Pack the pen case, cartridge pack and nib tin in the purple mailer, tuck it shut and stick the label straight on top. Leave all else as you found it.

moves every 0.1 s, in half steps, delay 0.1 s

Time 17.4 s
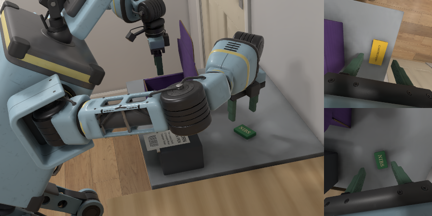C530 R537696561493599511584500554065e497642491 L477700654500600500489500599070e421647708

R502518507502498501500e501508503
hold
hold
hold
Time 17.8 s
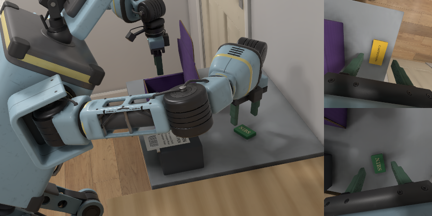C530 R538699563492599512583500555065e498645493 L477700654500600500489500599070e421647708

L500510500
L500520500
L502528501
L502532501499500502500
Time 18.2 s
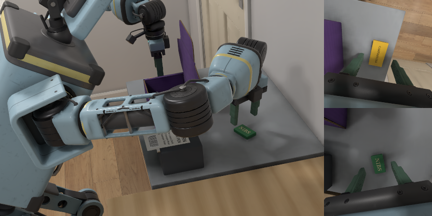C530 R537699563492599512583500555065e498645493 L477703654500600500489500599070e421648708

L501534498e502508501
L500530500
L500524500
L500520500500500500468
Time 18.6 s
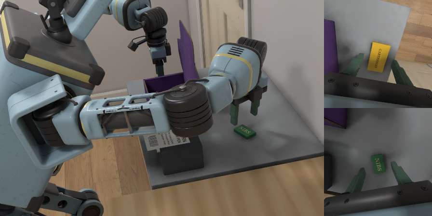C530 R537699563492599512583500555065e498645493 L477709654499600500489500599070e421650708

L500512500
L500506500
hold
hold
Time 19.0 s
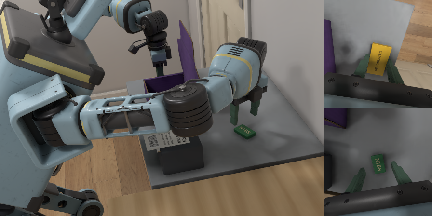C530 R537699563492599512583500555065e498645493 L477712654500600500489500599041e422651708

hold
L500502500500500500497
L500502500500500500497
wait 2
L500488500500496500500
L497472497500490500500
L485452487501474498500
L471438472501456498500
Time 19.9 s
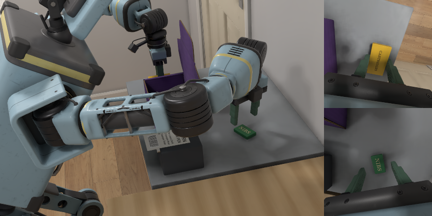C530 R538699563492599512583500555065e498645493 L477709654499600500486500599041e421650708

L460432456503444499500e500458494
L455436444502440501500e512452483
L464444434502436501500e522454478
L481454429500434500500e537456463
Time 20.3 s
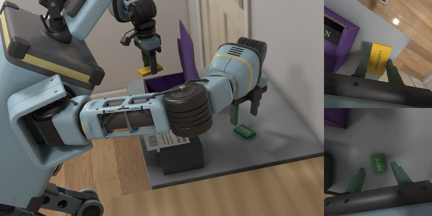C530 R537699563492599512583500555065e498645493 L469695645500600501450499586041e422642706

L502466421498430499500e549458451
L523472415498426499500e559462441
L541482410498420499500e565464428
L554490410498416499500e563466421
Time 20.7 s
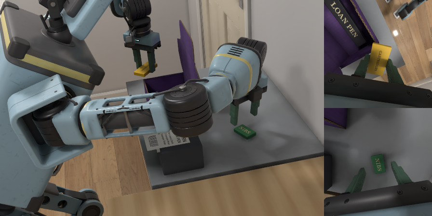C530 R537699563492599512583500555065e498645493 L468687628500600501413499550041e432633696

L556500423498422499500
L550506440498434499500
L534516465498454499500
L515522486498474499500
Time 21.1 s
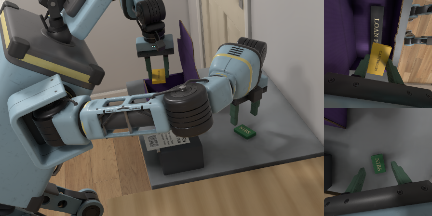C530 R538699563492599512583500555065e498645493 L479686611500600501400500495041e444628680

L505516497498488499500
hold
L500500500
hold
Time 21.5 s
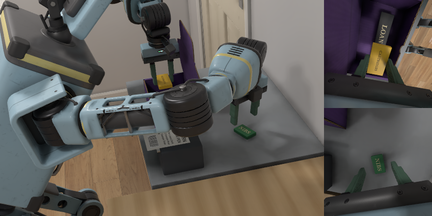C530 R537699563492599512583500555065e498645493 L481689609500600500401500483041e445629678

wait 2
L500506500
L498514499501502498500
L498526499
L500536500
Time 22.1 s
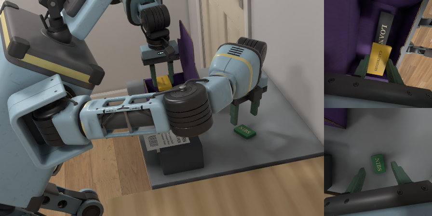C530 R537699563492599512583500555065e498645493 L481691609501600500401501484041e446630678

L500540500
L500540500e508514494
L500538500
L500532500
